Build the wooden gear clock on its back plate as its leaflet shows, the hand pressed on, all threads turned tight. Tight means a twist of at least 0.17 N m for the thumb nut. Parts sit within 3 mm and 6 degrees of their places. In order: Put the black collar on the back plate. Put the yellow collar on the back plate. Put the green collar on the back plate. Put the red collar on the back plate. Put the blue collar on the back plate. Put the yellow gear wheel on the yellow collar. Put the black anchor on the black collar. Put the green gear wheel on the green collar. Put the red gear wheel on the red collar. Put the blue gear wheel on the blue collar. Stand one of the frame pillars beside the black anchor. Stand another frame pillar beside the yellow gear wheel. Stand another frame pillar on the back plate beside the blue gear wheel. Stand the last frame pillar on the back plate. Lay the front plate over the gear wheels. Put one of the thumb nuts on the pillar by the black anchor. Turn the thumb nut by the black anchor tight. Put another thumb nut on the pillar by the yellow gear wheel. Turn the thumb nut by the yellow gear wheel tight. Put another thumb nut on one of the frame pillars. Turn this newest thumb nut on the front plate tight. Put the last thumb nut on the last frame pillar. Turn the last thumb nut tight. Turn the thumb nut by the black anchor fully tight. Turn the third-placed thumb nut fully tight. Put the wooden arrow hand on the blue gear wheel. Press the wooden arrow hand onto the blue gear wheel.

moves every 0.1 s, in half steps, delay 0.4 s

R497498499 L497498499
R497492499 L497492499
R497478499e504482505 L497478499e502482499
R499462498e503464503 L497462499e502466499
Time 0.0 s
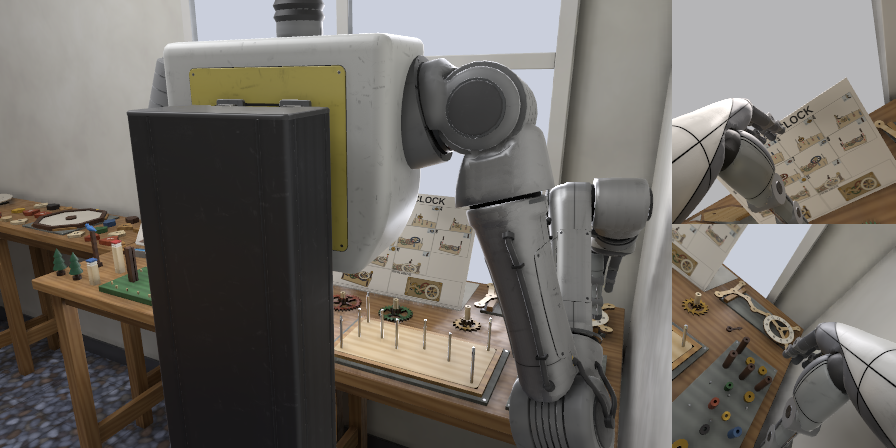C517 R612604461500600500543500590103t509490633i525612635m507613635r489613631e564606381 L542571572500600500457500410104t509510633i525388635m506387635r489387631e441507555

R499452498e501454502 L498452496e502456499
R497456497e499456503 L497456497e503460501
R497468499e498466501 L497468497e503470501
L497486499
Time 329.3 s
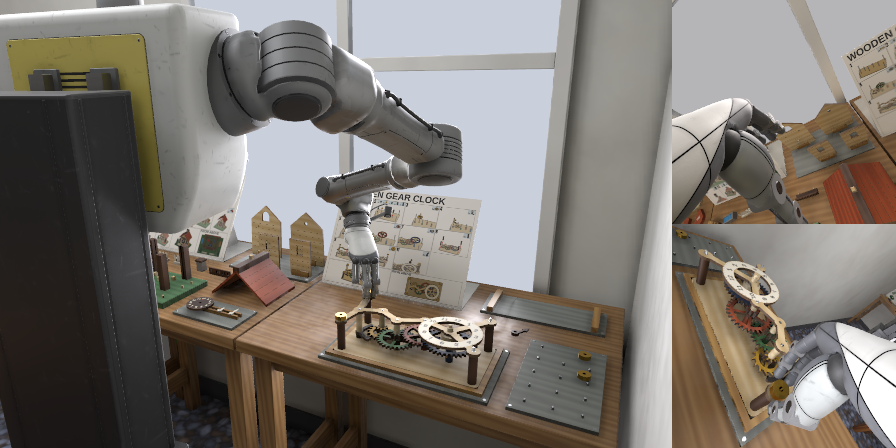C517 R514629533500600500510500400022t515532634i526571636m507569636r489543571e543542488 L426561593500600500467500406104t509510633i525388635m506387635r489387631e331493550

Rt501506498i499498499m499496498
Rt501514496i499495497m499492496r500501497
Rt502516496i498494497m499491497r500500497
Rt501515496m500492497r500500497
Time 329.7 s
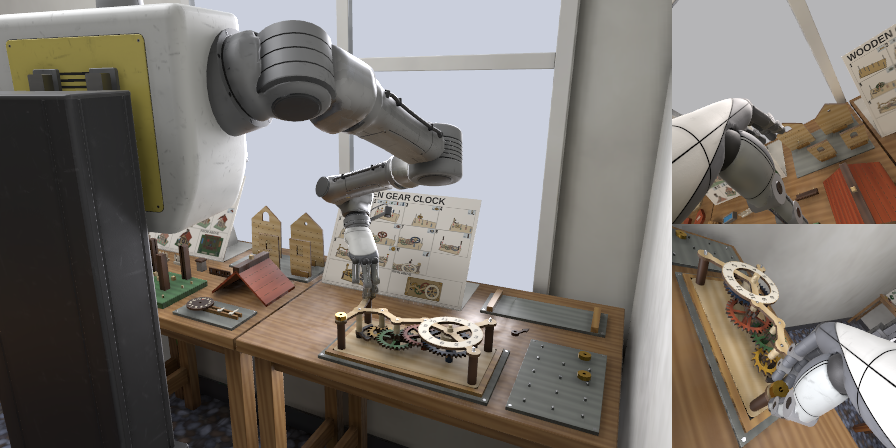C517 R514629533500600500510500400019t515532634i526567637m507568636r489543571e543542488 L426561593500600500467500406104t509510633i525388635m506387635r489387631e331493550

R499498498500524500500t501514496i499493498r500500497e499498503
R501498497500568500500t501514496m500492497r500500497
R501498497500600500500t501515496i499492498r500500497
R501500497500612500500t501517495i498491497m499491496r500501497
R503500497500616500500t501519494i498490497m499490496r500501497e542510446
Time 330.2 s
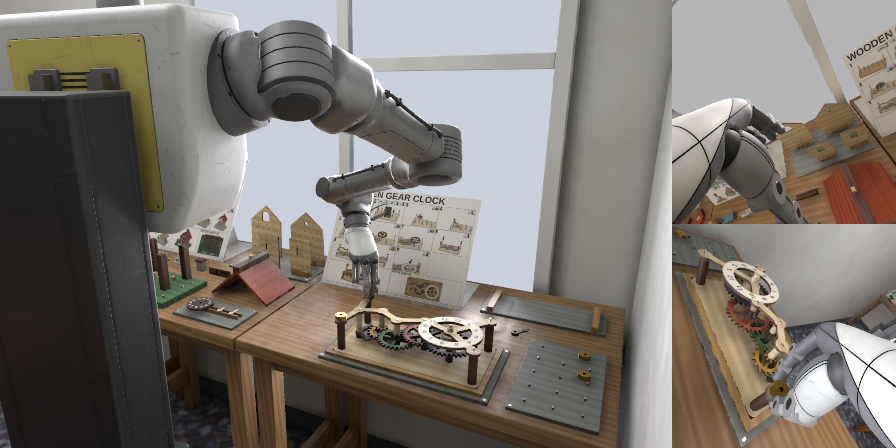C517 R514629533500600500498500400016t516534634i526567635m507567636r489544567e543542488 L426561593500600500467500406104t509510633i525388635m507387635r489387631e331493550

R503500497500616500500t501519494r500501497
R501500497501616502500t501519494m500490496r500501497
R502500495503614501500t501519494
R502500495503614501500t501519493r500501499e551504403
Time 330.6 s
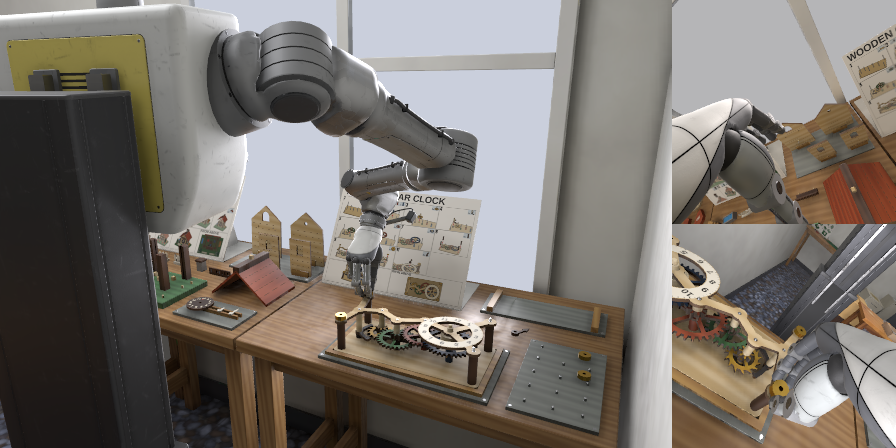C517 R515629533501600499428500431016t516535634i526567636m506567635r489545563e550544479 L427561593500600500467500406104t509510633i525388635m506387635r489387631e331493550

R502500495503614501500t501519493r500501499
R502500495503614501500t501519493
R500500496503610501500t501519494i498489496e518526404
R498500494503606501500t501519494
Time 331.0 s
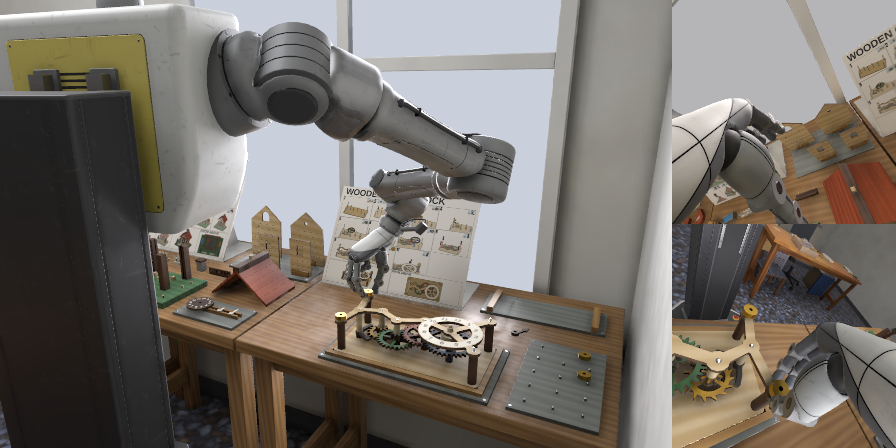C517 R515629533501600499400501493016t516535634i526567636m507566635r489546561e561545461 L427561593500600500467500406104t509510633i525388635m506387635r489387631e331493550

R496500495503606501500t501519494e467594399
R494500496503608501500t501519494
R496500495504612498500t501519494
R496500495504616498500t501520494i498490497
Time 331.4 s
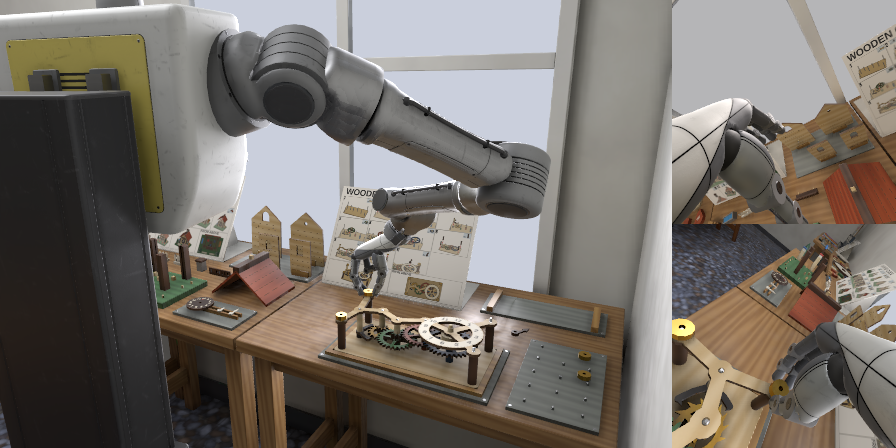C517 R515629532500600498430501572016t516535634i526567635m507566635r489546560e566549442 L427561593500600500467500406104t509510633i525388635m506387635r489387631e331493550

R497498497501618497500t501520494
R497498497501616497500t501520494
R497500499501616497500t501519493
R497500499501616497500t501520493
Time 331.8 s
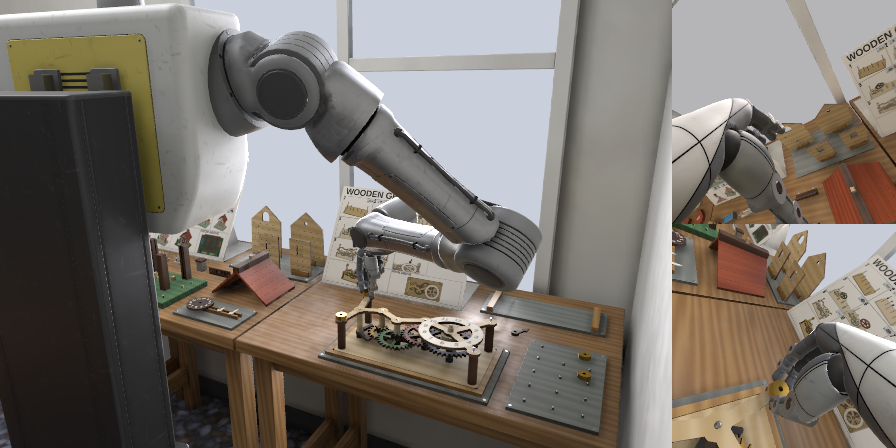C517 R515629532498600499491501600016t516534634i526567635m507566635r489546560e549574425 L427561593500600500467500406104t509510633i525388635m506387635r489387631e331493550

R497498499498616496500t501520493e361550571
R497498499498616496500t501520494m500492497
R497498499498616496500t500520494e380514596
R497498499499616498500t500520494
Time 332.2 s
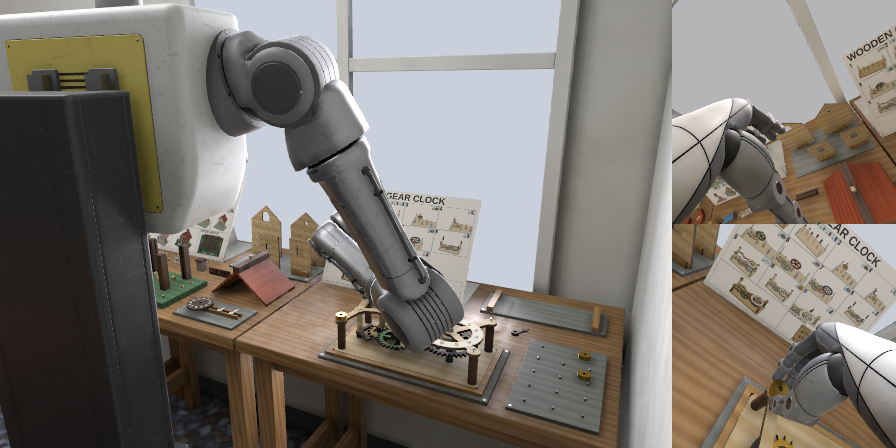C517 R515629532498600501566501575016t516534634i526567635m507566635r489546560e520594427 L426561593500600500467500406104t509510633i525388635m506387635r489387631e331493550

R497498499497616499500t501520493
R497498499497602499500t500521493e397474601
R497498499497562497500t500521493
Rt500520493
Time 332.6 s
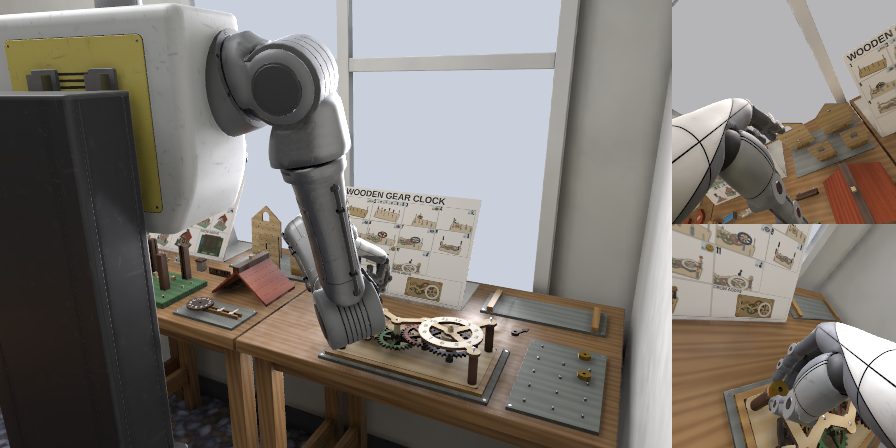C517 R515629532499600502600501494016t516534634i526566635m507566635r489546560e495598444 L426561593500600500467500406104t509510633i525388635m507387635r489387631e331493550

Rt500519493m499491496
Rt500519493
Rt500513496i499493498m499494498
Rt500503500i500498500m500499500
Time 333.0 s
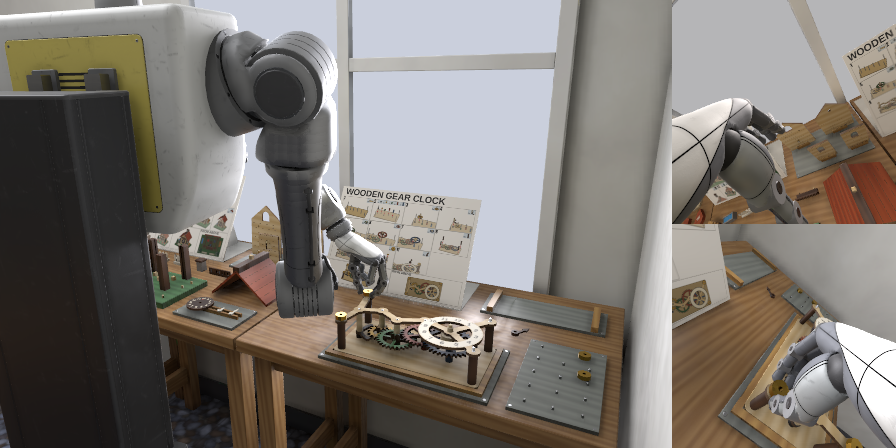C517 R514629532500600500591500458016t516534634i526567635m507566636r489546560e482594457 L426561593500600500467500406104t509510633i525388635m506387635r489387631e331493550

Rt500499500i500501500m501501500
hold
Ri500501500m500501500
Rt500499500i500501500m500501500
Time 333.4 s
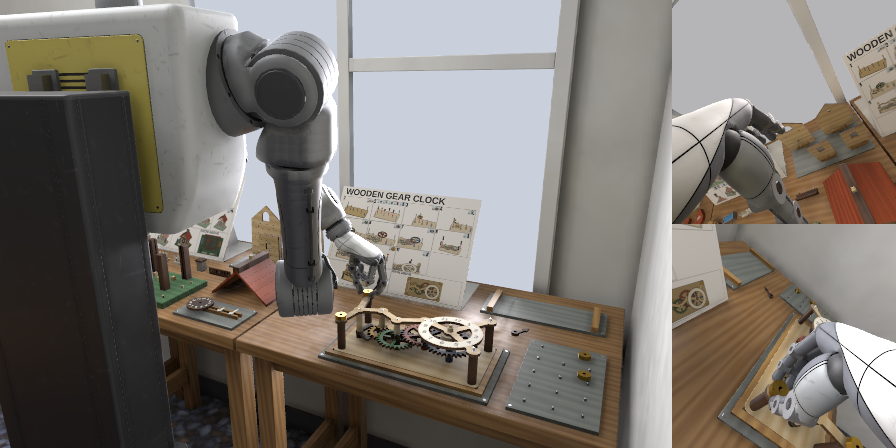C517 R514629532500600500591500458017t516534634i526567636m507566636r489546560e481594457 L426561593500600500467500406104t509510633i525388635m506387635r489387631e331493550

Rt499497500i500504500m500504500
Rt499494500i499505500m500507500r500498504
Rt499496500m500505500r500499506
Rt500498500i500501500r500499507
R501498497500496500500r500499506
R501498497500482500500r500499505e520504485
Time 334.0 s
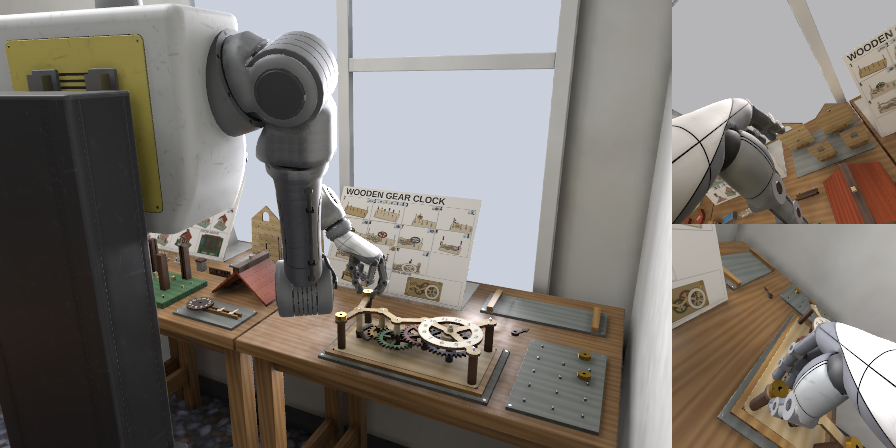C517 R514629532500600500591500458023t515531634i526571636m508570636r489546560e481594457 L426561593500600500467500406104t509510633i525388635m506387635r489387631e331493550

R501498497500460500500m499499500r500499504e544512464
R502500495501428502500
R504500494501404502500e584518415
R504498494503392501500
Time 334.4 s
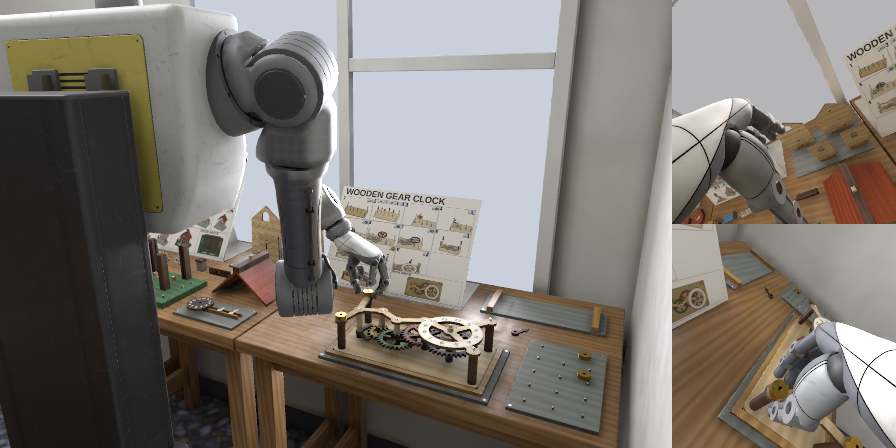C517 R514629533500600500593500462029t515528634i526573636m507574636r489544569e483595456 L426561593500600500467500406104t509510633i525388635m507387635r489387631e331493550

R502498495501388502500
R500500496501388502500
R501498497501388502500
R503498497503390501500
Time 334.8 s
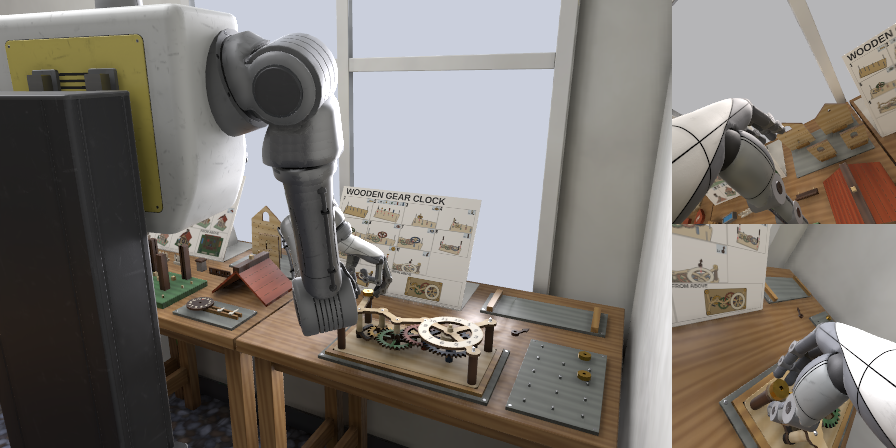C517 R514629532500600500599500512029t515528634i526573636m507573636r489544571e498598441 L426561593500600500467500406104t509510633i525388635m506387635r489387631e331493550

R503498497503390501500
R503498497502390504500
R504496498502388504500e650396502
R504496500502388504500
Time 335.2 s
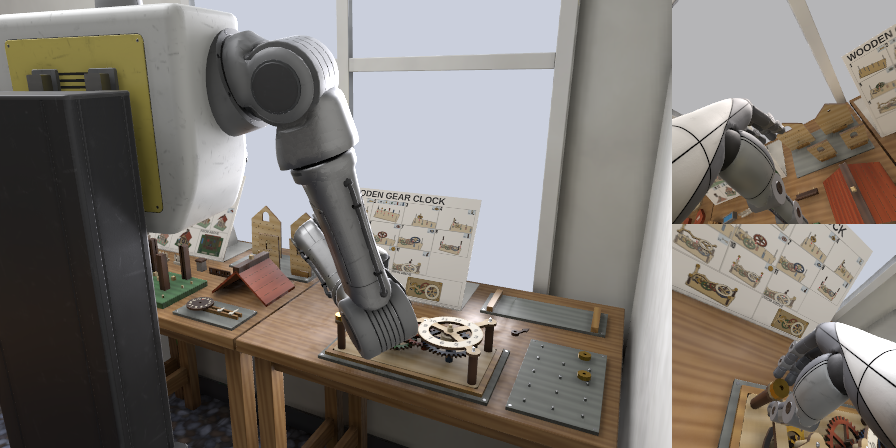C517 R514630532501600499554500584029t515528634i526573636m507573636r489544571e521593426 L426561593500600500467500406104t509510633i525388635m506387635r489387631e331493550

R504498500500388504500
R504496500500390504500
R506494500499392503500e573372602
R504494500501392502500
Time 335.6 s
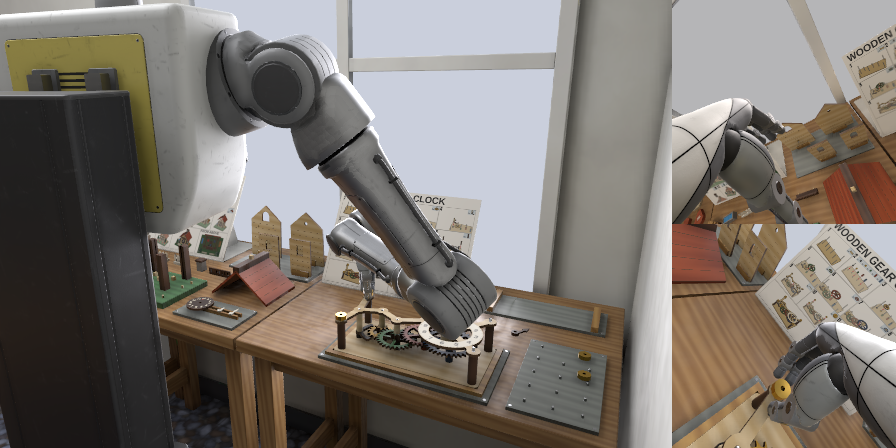C517 R514630532501600499488501599029t515528634i526573636m507573636r489544571e549574425 L427561593500600500467500406104t509510633i525388635m506387635r489387631e331493550

R501492502499390503500
R499490503500388504500
R495490504498400505500
R494492502499440503500m500500499
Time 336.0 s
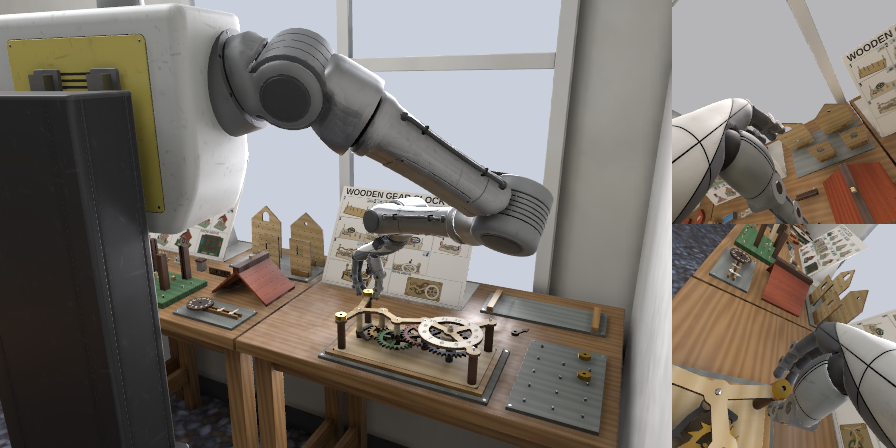C517 R515630532501600499422502563029t515528634i526573636m507573636r489544571e565550443 L427561593500600500467500406104t509510633i525388635m507387635r489387631e331493550

R496494502498476501500
hold
hold
R499498498t500503500i500496500m500498500
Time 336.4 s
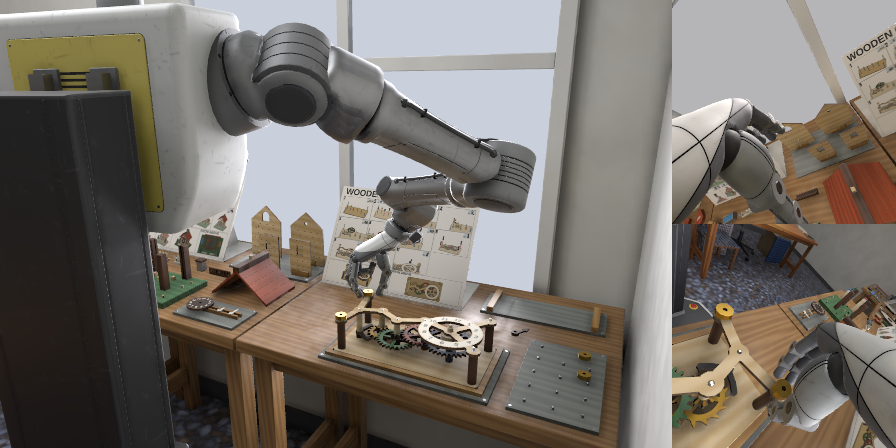C517 R515630532500600500400500494029t515528634i526573636m506573636r489544571e562546459 L427561593500600500467500406104t509510633i525388635m506387635r489387631e331493550

Rt501505500i500494500m500496500
Rt501505500i500494499m500496500
Rt501504500i500493499m500496500
Rt501504500i500494500m500496500
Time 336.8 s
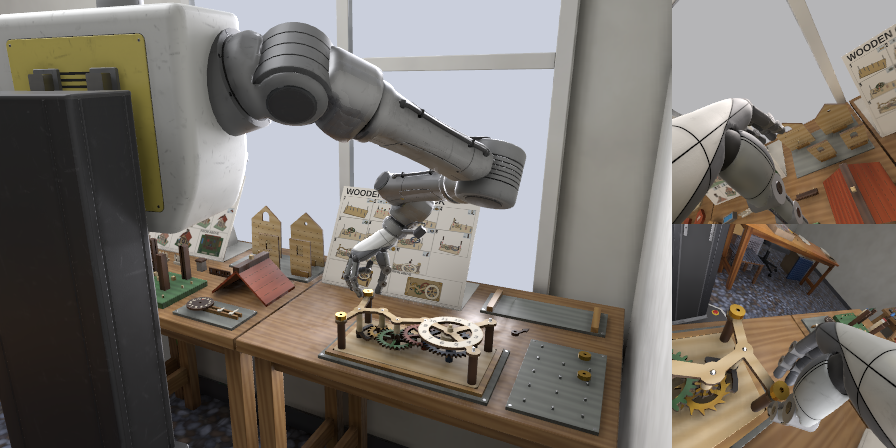C517 R515629532500600499400500492029t515528634i526573636m506573635r489544571e561546461 L427561593500600500467500406104t509510633i525388635m506387635r489387631e331493550

Rt500499500i499500500m500496500
Rt500505498i499498499m500499499
Rt501513496i498495498m500496498r500500497
Rt502518495i499492497m500494497
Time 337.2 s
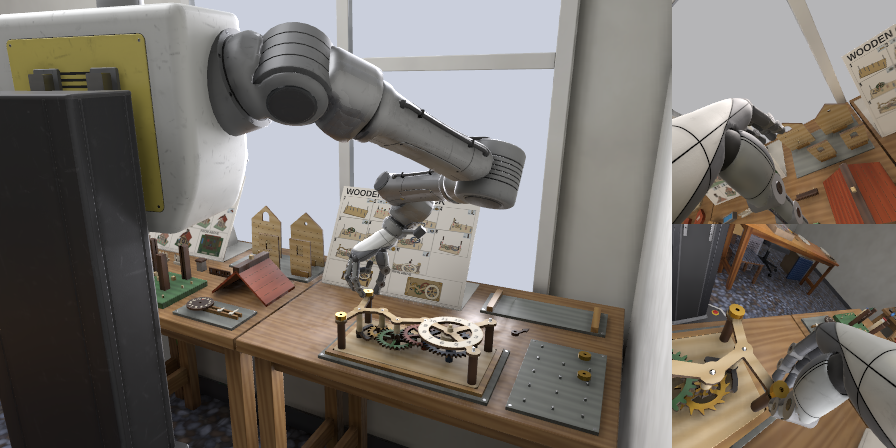C517 R515629532500600499400500492019t516532634i526566635m506569635r489544571e561546461 L427561593500600500467500406104t509510633i525388635m507387635r489387631e331493550

Rt501513497i499493498r500500497
R499498498500514500500t501513497r500500497
R499498498501554497500t501512497r500500497
R501500497501592497500t501512497r500500497
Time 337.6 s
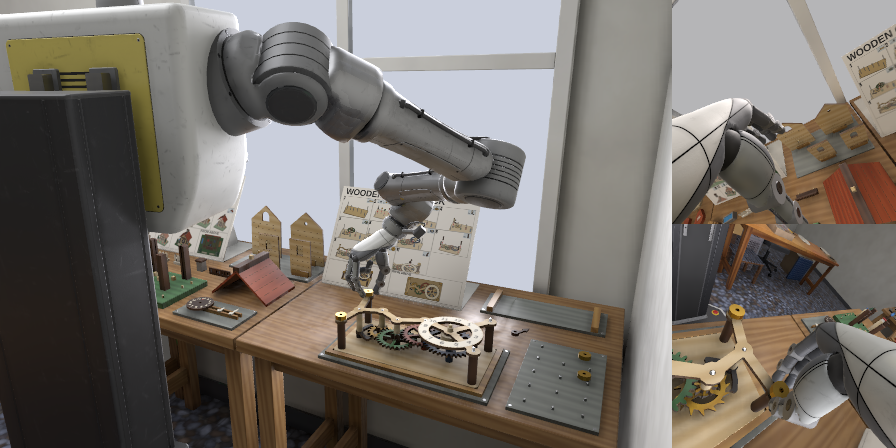C517 R515629532500600499400500492016t516534634i526566635m507568635r489544569e561546461 L427561593500600500467500406104t509510633i525388635m507387635r489387631e331493550

R500500496502610499500t501513496i498493498r500501497
R498500496503612501500t501515495i498491497m500492497r500501497e496560398
R497500497503612501500t501517494i498490496m500491496r500501497e463604390
R497500499502614499500t501518494m499490496r500501497
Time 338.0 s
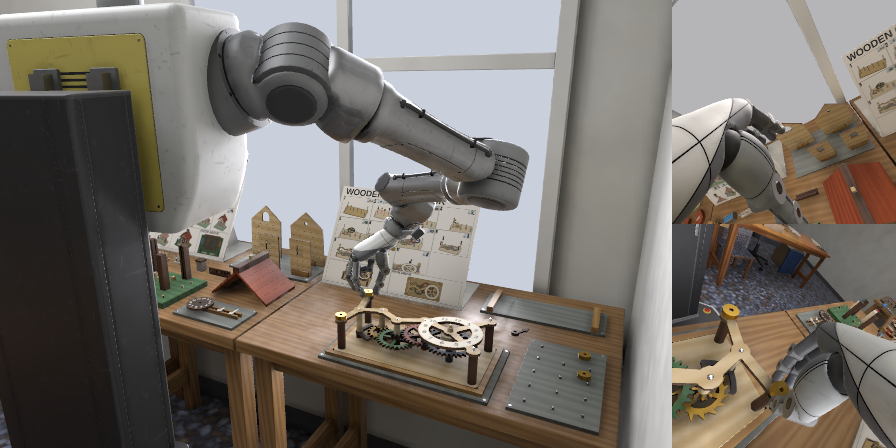C517 R515629532501600499403501525016t516535634i526566635m507568635r489544566e564546452 L427561593500600500467500406104t509510633i525388635m506387635r489387631e331493550

R497500499502616499500t501518494i498491497e398638417
R497500499504616498500t501518494r500501498
R499500498503618497500t501518494m500492497r500501499
R499498498501618497500t501518494
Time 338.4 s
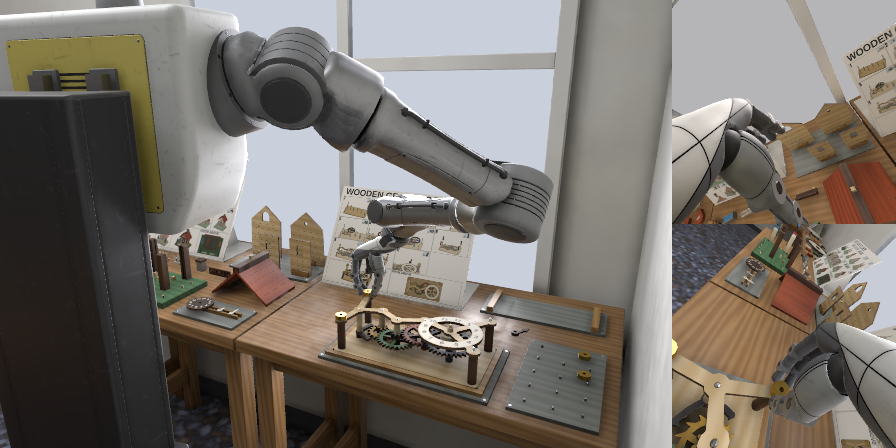C517 R515629532500600498449502586015t516535634i526565635m507568635r489545562e559562432 L427561593500600500467500406104t509510633i525388635m506387635r489387631e331493550

R499500498499618498500t501518494
R499500498498618496500t501518494e353564553
R499498498498616496500t501518494
R499498498498616496500t501518494e386524586
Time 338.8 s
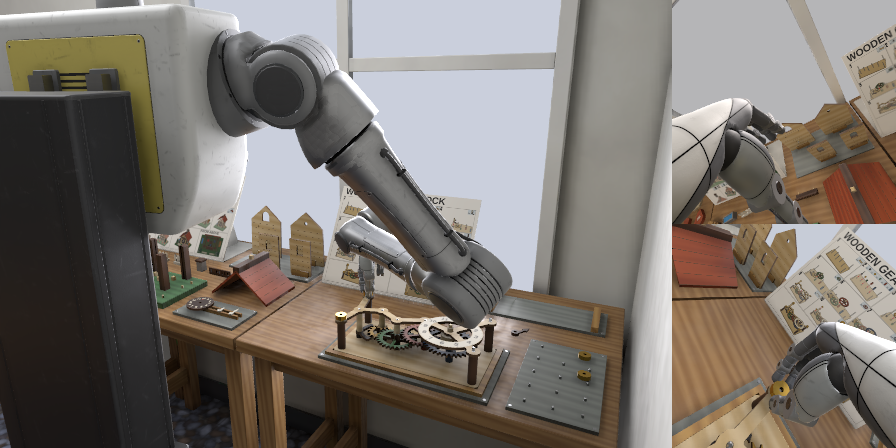C517 R514629532498600500518501598015t516535634i526565635m506568635r489546560e532588423 L427561593500600500467500406104t509510633i525388635m506387635r489387631e331493550

R499500498497616497500t501518494
R499498498497616497500t500518494e399494605
R497498499497616499500t501519494
R499498498497606499500t500519494e402472604
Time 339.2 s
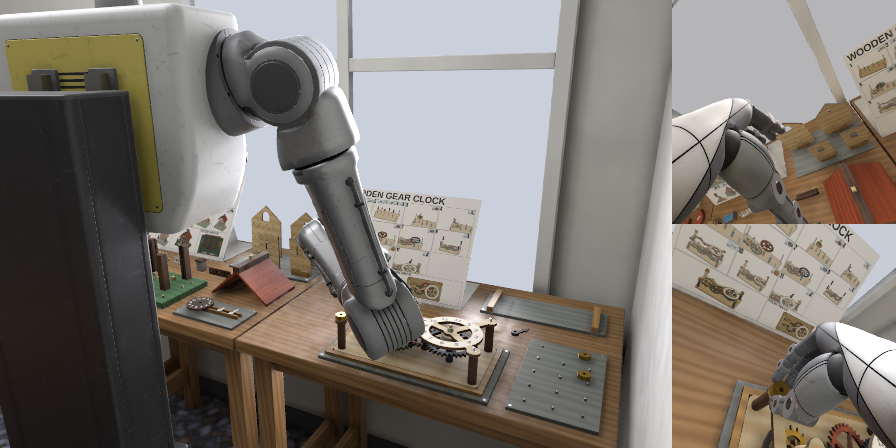C517 R514629533498600501589501546015t516535634i526565635m506568635r489546560e505598434 L426561593500600500467500406104t509510633i525388635m506387635r489387631e331493550

R497498497497568499500t500519494
Rt500519494
Rt500518494
Rt499512496i499494498m500494498
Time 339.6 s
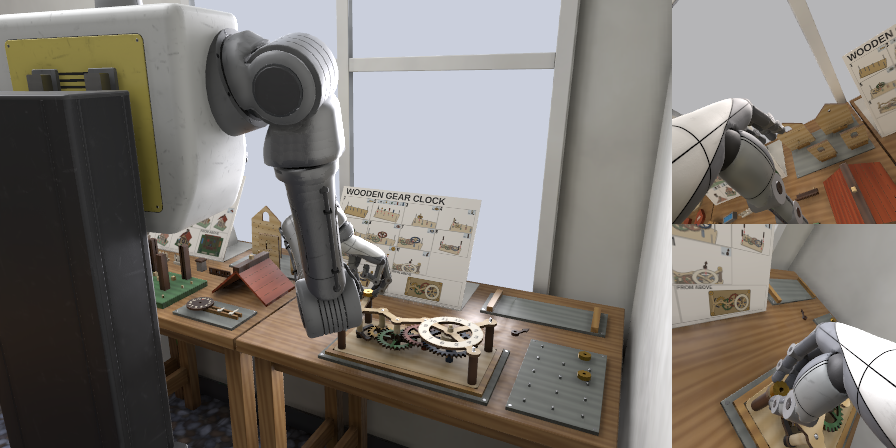C517 R515630533499600502597501477015t516535634i526565635m506567635r489546560e485595454 L426561593500600500467500406104t509510633i525388635m506387635r489387631e331493550

Rt499508498i499496499m500496499
Rt500503500i500499500m500499500
Rt500501500i499500500m500500499
Rt500499500i500500499m500500499
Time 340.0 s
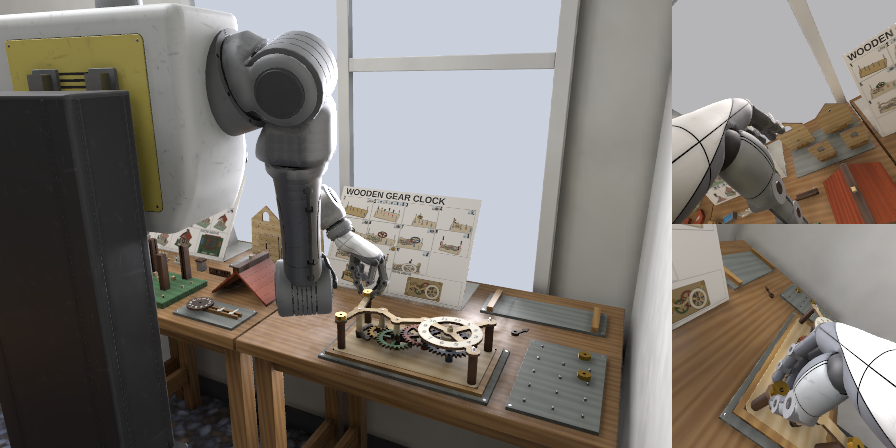C517 R514630533500600501591500458015t516535634i526565635m506568635r489546560e481594457 L427561593500600500467500406104t509510633i525388635m507387635r489387631e331493550

Ri500501499m500501499
Rm500501500
Rt500497499i500503500m500503500
Rt499495499i499506500m500504500r500499504
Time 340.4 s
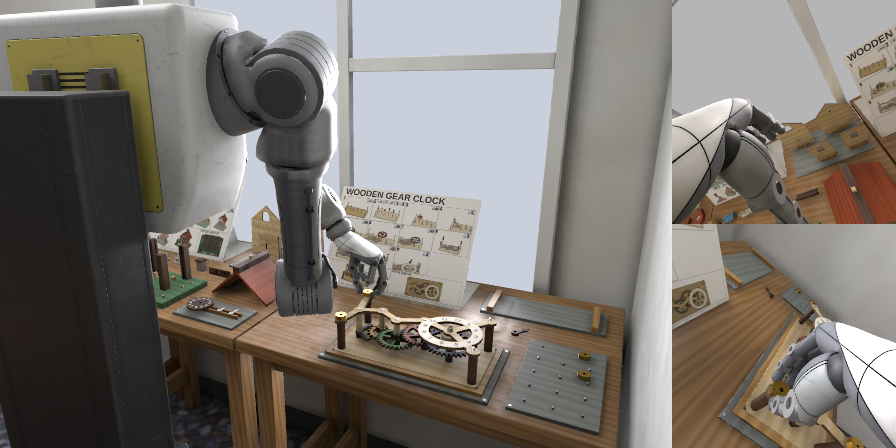C517 R514629533500600500591500458018t516534635i526567636m506569635r489546560e481594457 L426561593500600500467500406104t509510633i525388635m506387635r489387631e331493550

Rt499496500i499507500r500497506
Ri499503500m500501500r500497507
R501498497500496500500r500499507
R501498497500484500500r500500505e520504490
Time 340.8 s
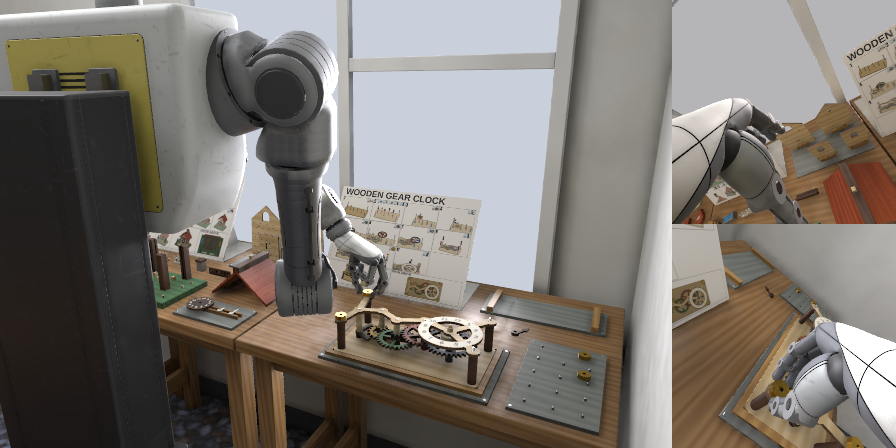C517 R514629533500600500591500458022t515532634i526569635m506571635r489546560e481594457 L426561593500600500467500406104t509510633i525388635m506387635r489387631e331493550

R501500497500462500500e543512469
R505500496500428500500r500500502
R504500494501400502500e586518414
R502498495501386502500
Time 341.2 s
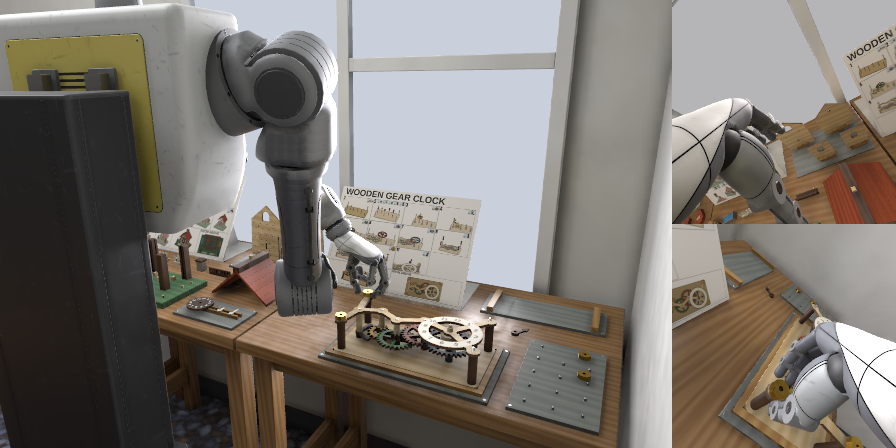C517 R514629533500600500593500462029t515528634i525573635m506573635r489544569e483595456 L426561593500600500467500406104t509510633i525388635m506387635r489387631e331493550

R501500493501382502500
R502500495503382501500
R503498497503382501500
R502496499501382502500
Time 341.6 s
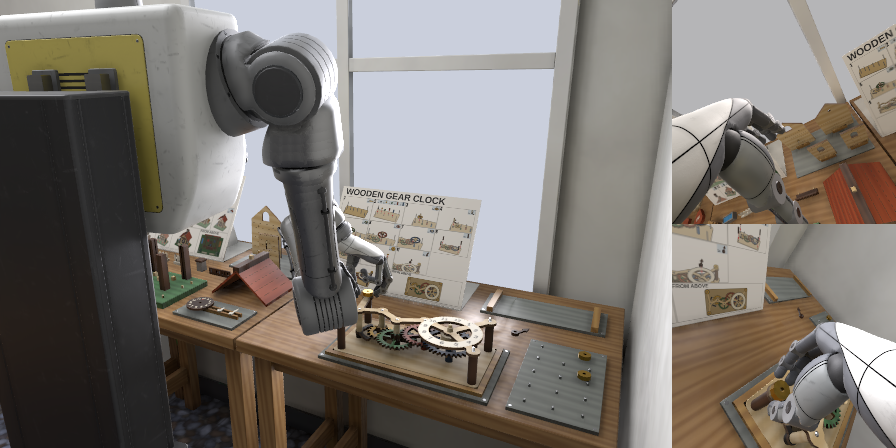C517 R514630533500600500599500513028t515528634i525573635m506573635r489544571e498598441 L426561593500600500467500406104t509510633i525388635m506387635r489387631e331493550

R501498497501382502500e651428461
R503498497502382504500
R505498496502382504500
R506498498500382504500t500499500
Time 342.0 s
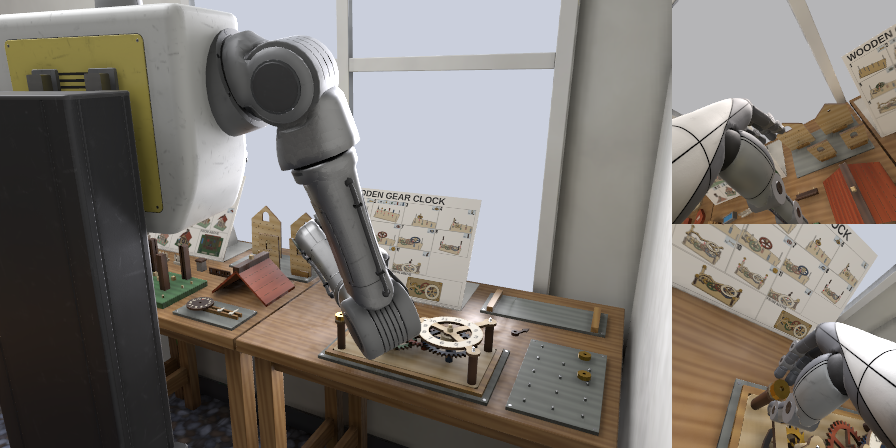C517 R514630532501600499548501587028t515528634i525573635m506573635r489544571e523592426 L426561593500600500467500406104t509510633i525388635m507387635r489387631e331493550

R504500500500382504500t500498500
R507496501500386504500t500499500e591360599
R507494501500388504500
R503492501499388503500
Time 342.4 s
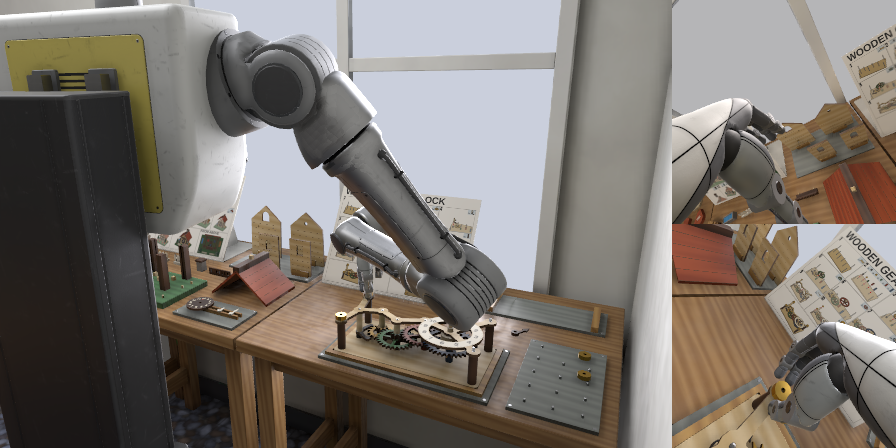C517 R514630532502600499478502597028t515529634i525573635m506573635r489544571e553571427 L427561593500600500467500406104t509510633i525388635m506387635r489387631e331493550

R499490503500392504500
R494488502500426504500
hold
hold
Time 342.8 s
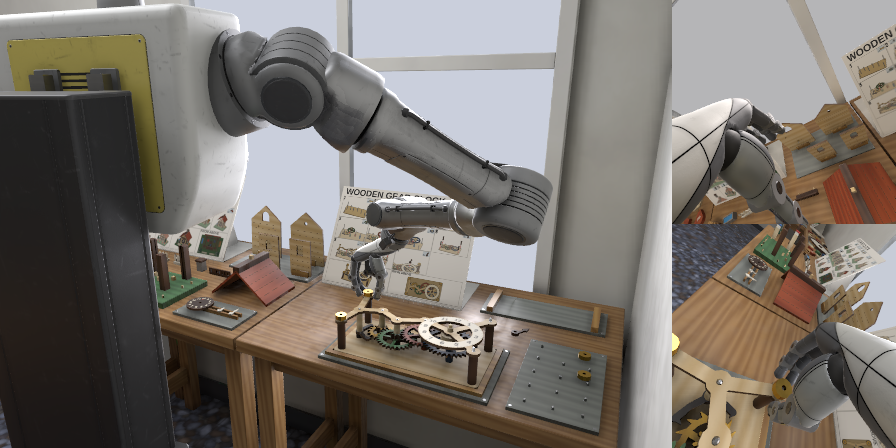C517 R515631532502600499410502543029t515528634i525573635m506573635r489544571e565548447 L427561593500600500467500406104t509510633i525388635m506387635r489387631e331493550

hold
Rt500501500m500499500
Rt501504500i500497500m500496500
hold
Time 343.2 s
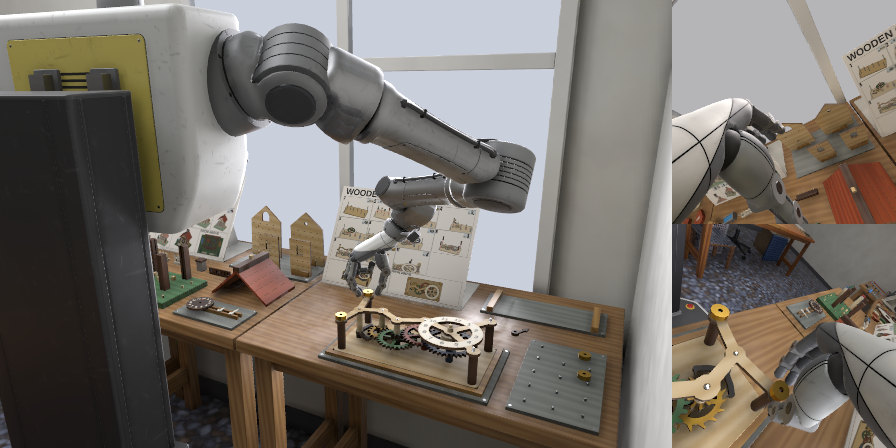C517 R515630533500600500401500512029t515528634i525573635m506573635r489544571e563546455 L427561593500600500467500406104t509510633i525388635m506387635r489387631e331493550

Rt501504500i500497500m500496500
Rt501503500i500497500m500496500
Rt500501500i500497500m500496500
Rt500499500i500496500m500496500
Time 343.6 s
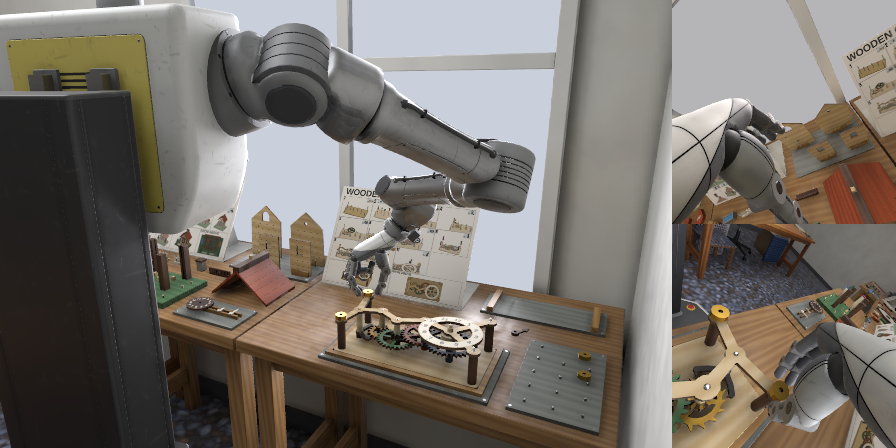C517 R515630533500600499401500512023t515531634i525571635m506570635r489544571e563546456 L427561593500600500467500406104t509510633i525388635m506387635r489387631e331493550

Ri500496500m500501500
Rt500499500i500496500
Rt501508499i500498500m500497499r500500499
Rt501514497i499496498m500493498r500500497
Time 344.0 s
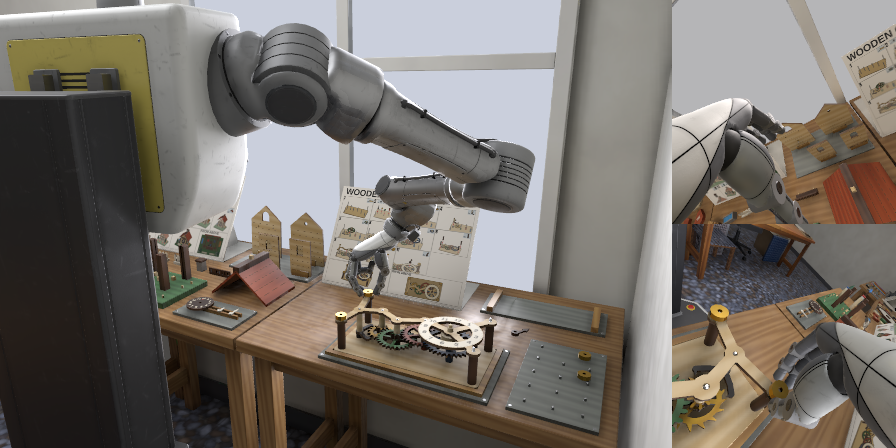C517 R515629533500600499401500512020t515531634i525568635m506566635r489544571e563546456 L427561593500600500467500406104t509510633i525388635m506387635r489387631e331493550

Rt501510498i499498499m500495499
R499500498500506500500t500509497i499496498r500500497
R501500497500536500500t500510497i499495498m500495498r500500497
R501500497500570500500t501512496i499494498m500494497r500500497
R500500496502590499500t501513496i499493498r500500497
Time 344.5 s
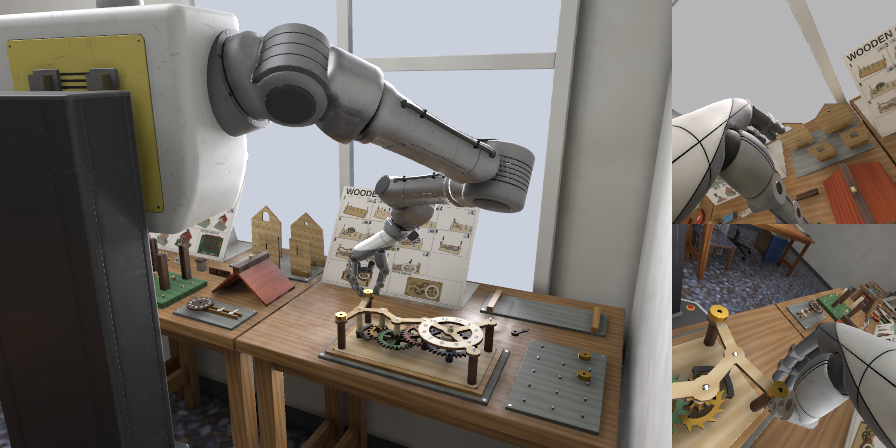C517 R515629533500600499401500512017t516533634i525567635m507566635r489544570e563546456 L427561593500600500467500406104t509510633i525388635m506387635r489387631e331493550

R500500496502594499500t501515496i499492498m500493497r500501497e497544419
R497500497503594501500t501516495i499491497m499492497r500501497
R495500498503594501500t501517495m499491497r500501497
R495500498502594499500t501517494r500501497
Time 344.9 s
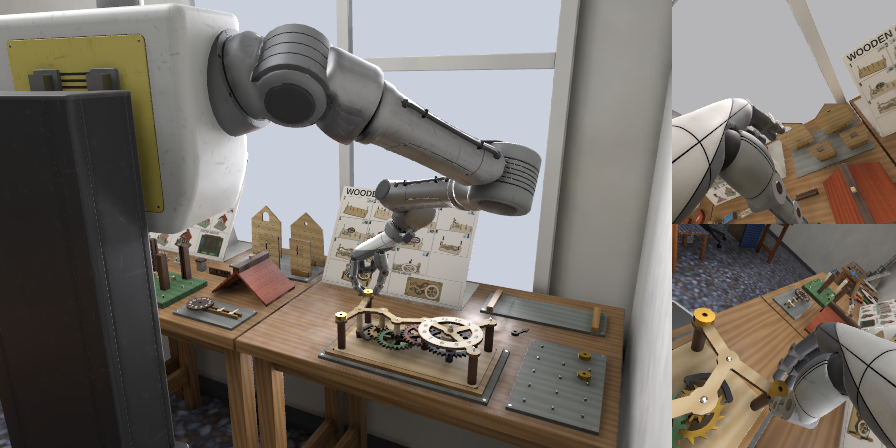C517 R515630533500600499410501543016t516534634i525567635m507565635r489544566e566547446 L427561593500600500467500406104t509510633i525388635m506387635r489387631e331493550

R497500499502590499500t501518495
R499498498504562498500t501518494r500501499
Rt501518494r500501499
R499500498501506497500t501518494m500492496
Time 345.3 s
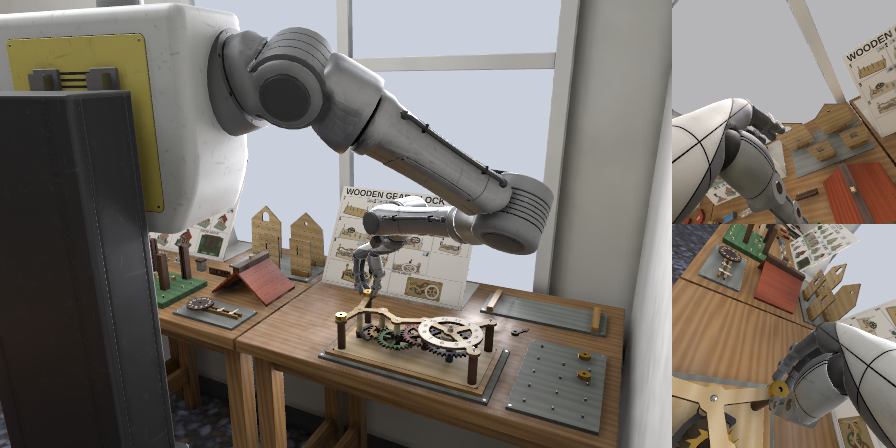C517 R515630533499600499461501592016t516533634i526566635m506565635r489545562e558564430 L427561593500600500467500406104t509510633i525388635m506387635r489387631e331493550

Rt501518494
Rt500518494
R497500499500502500500t501522493i498490497m500490496
R497500499502518499500t502532487i497485495m500485493
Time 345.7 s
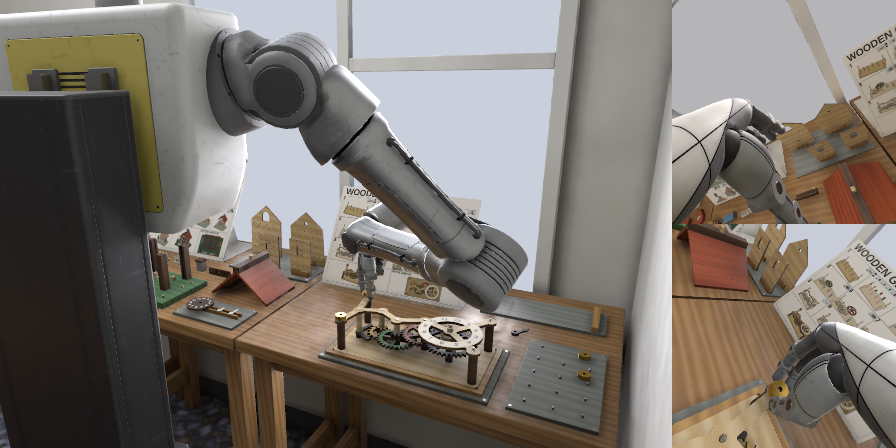C517 R515630532499600500487500599016t516533634i526566635m506565635r489546560e550574425 L426561593500600500467500406104t509510633i525388635m506387635r489387631e331493550

R497500499504534500500t503533486i497484494m499485492
R497500497506544500500t503534485i497483494m499484492
R495502498506548500500t503534485
R496502500506548498500t503534485
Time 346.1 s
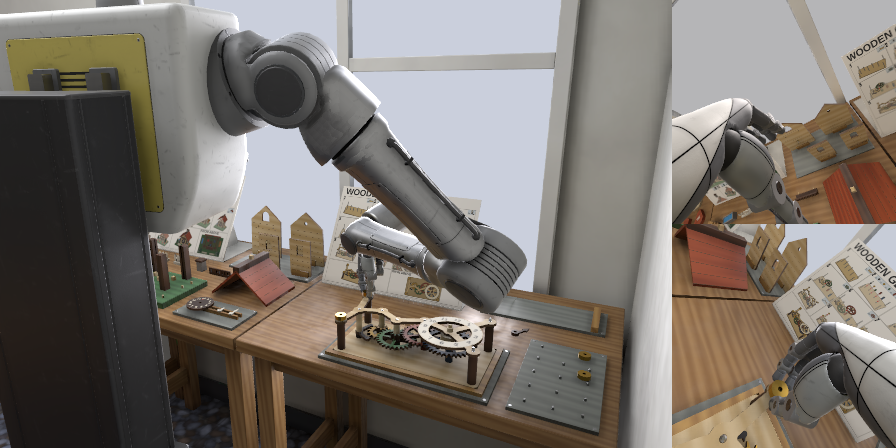C517 R515630532499600500489500599015t516534634i525566635m507565635r489546560e548575425 L427561593500600500467500406104t509510633i525388635m506387635r489387631e331493550

R496502500506544498500t503534485
R496502500506530498500t503534485
Rt502534485
Rt502534485m498483491
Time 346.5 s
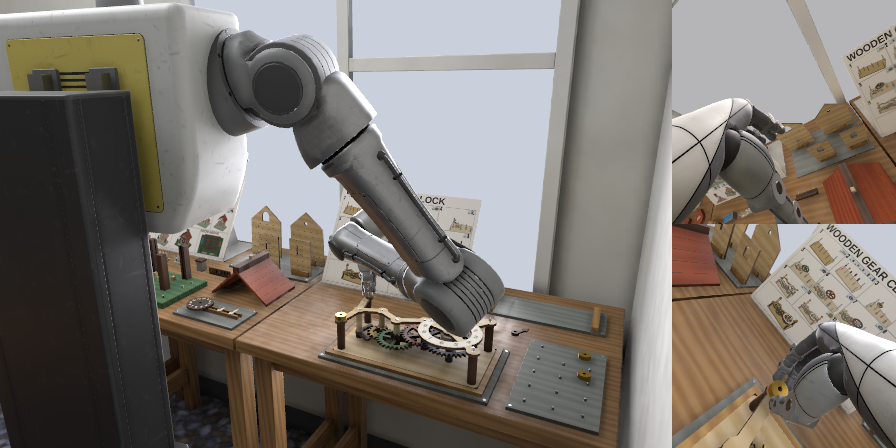C517 R515630532500600503519497598015t516534634i525566635m507565635r489546560e535585422 L427561593500600500467500406104t509510633i525388635m506387635r489387631e331493550

Rt502533485
R496504502502504499500t502533485
R494504502502516499500t502533486i498482493m501485493
R494502502502528499500t502533486m502487494
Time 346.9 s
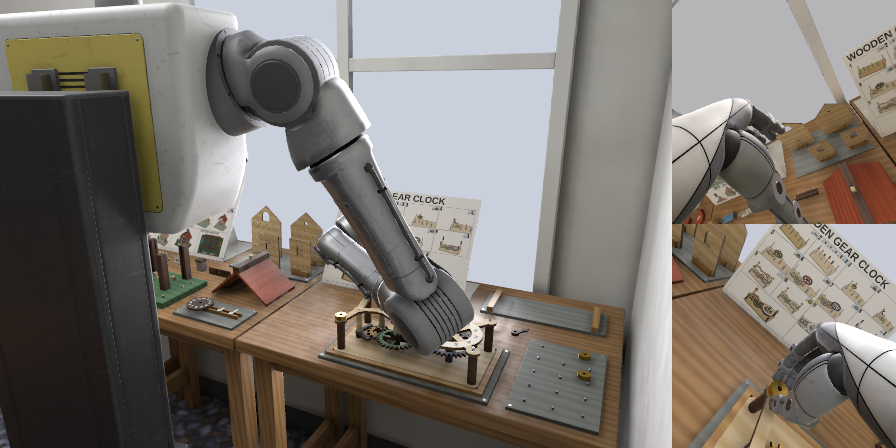C517 R515630532502600505535495594015t516534634i525566635m507565635r489546560e530589421 L427561593500600500467500406104t509510633i525388635m506387635r489387631e331493550

R493504503502534499500t502533486m501488494
R491504504500532500500t502533486
R491504504500522500500t502534485
Rt504534485i495484493m500487493
